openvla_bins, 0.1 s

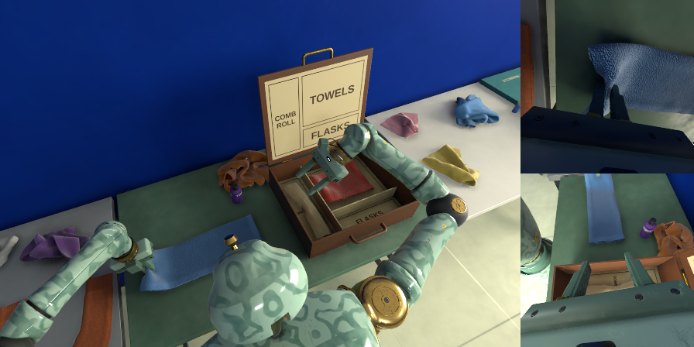R 139 29 913, -67 63 39, -43 -76 48, 58. L -347 291 916, 17 60 78, 91 -40 12, 10. Base. Camera 924, -5 -66 -75

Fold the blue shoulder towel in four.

128 128 128 128 128 128 135 133 122 125 128 128 128 13 128 128 128
